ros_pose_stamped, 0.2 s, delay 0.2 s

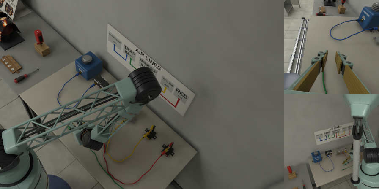R 454 91 906, 18 72 -68, 97 -24 1, 30. Base. Camera 46 -584 2455, 48 29 -83, 68 -72 14
pose: {position: {x: 0.4543, y: 0.0914, z: 0.9056}, orientation: {x: -0.719, y: -0.566, z: -0.319, w: 0.246}}
gripper: {position: 0.0297}
base: {forward: 0.0000, left: 0.0000, turn_left: 0.000}

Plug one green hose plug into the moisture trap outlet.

pose: {position: {x: 0.4211, y: 0.1069, z: 0.8722}, orientation: {x: -0.663, y: -0.633, z: -0.289, w: 0.276}}
